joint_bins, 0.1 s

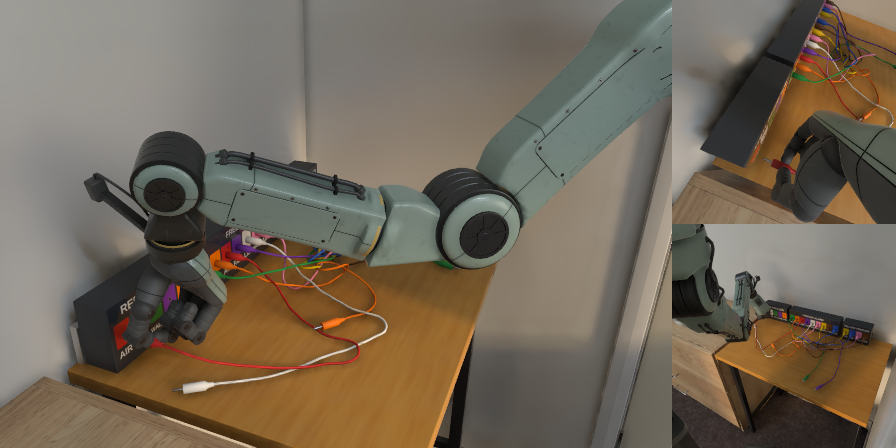R joints -40 38 72 -15 -106 131, 628 387 46, 23 46 -86, 3 -88 -47, 0, tips 22 42 128, 25 67 131, 8 54 76, -13 52 68. Torso joints 601. Camera 131 798 494, 44 -80 -41, -88 -48 0

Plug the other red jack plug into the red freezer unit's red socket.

129 129 127 128 129 128 0 128 128 128 128 128 128 128 128 128 128 128 128 128
